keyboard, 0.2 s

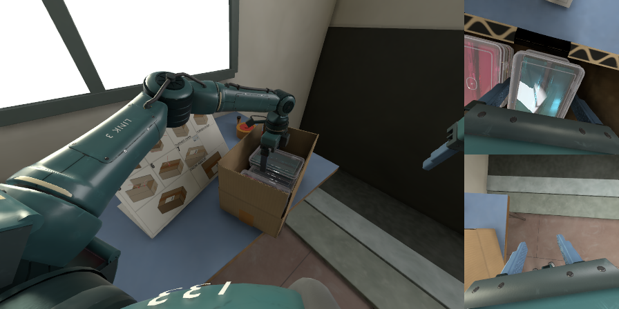R 443 234 240, 19 94 28, 82 0 -57, 60. L 136 390 458, -1 100 0, 54 1 84, 106. Base. Head 23 39. Camera 492, 0 63 78, 100 0 0

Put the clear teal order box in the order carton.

L> f20 s1 x6
